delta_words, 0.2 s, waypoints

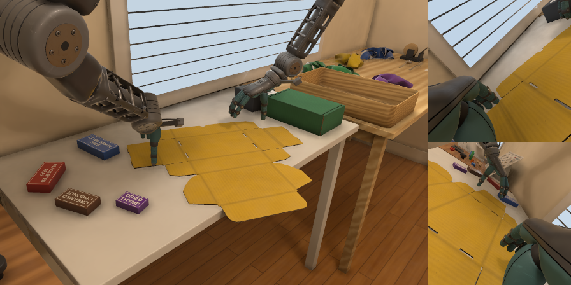R 142 482 1153, -19 98 -7, -91 -20 -36, 96, tips 15 -12 123, 21 106 124, 4 106 125, -13 107 122. L -156 492 910, -2 98 20, 18 20 -96, 96, tips 15 12 123, 21 -106 124, 4 -106 125, -13 -107 122. Base. Camera 1271, 2 46 89, 100 -4 0

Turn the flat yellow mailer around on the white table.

R right 7 down 17 near 4 ccw 3 close 1t500500501i500500501m500500500 L down 12 tipaway 0 close 1t500500501i500500501m500500500 B500500500
